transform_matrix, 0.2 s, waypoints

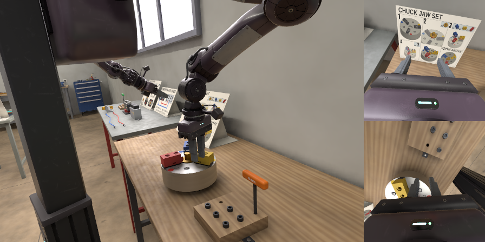R 257 -155 941, 0 0 -100, -99 -13 0, 26. L 540 374 1060, 81 -15 -57, -18 -98 0, 70. Base. Camera -198 -628 1232, 63 73 -26, 74 -67 -10
right matrix: 0.132 -0.991 0.003 0.257 -0.991 -0.132 0.002 -0.155 -0.002 -0.003 -1.000 0.941; gripper: 0.026
left matrix: 0.562 -0.178 0.808 0.540 -0.101 -0.984 -0.146 0.374 0.821 0.000 -0.571 1.060; gripper: 0.070
base: 0.000 0.000 0.000

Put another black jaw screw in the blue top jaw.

right matrix: 0.531 -0.847 0.001 0.233 -0.847 -0.531 0.002 -0.192 -0.002 -0.002 -1.000 0.933
left matrix: 0.562 -0.177 0.808 0.540 -0.102 -0.984 -0.145 0.374 0.821 -0.001 -0.571 1.060
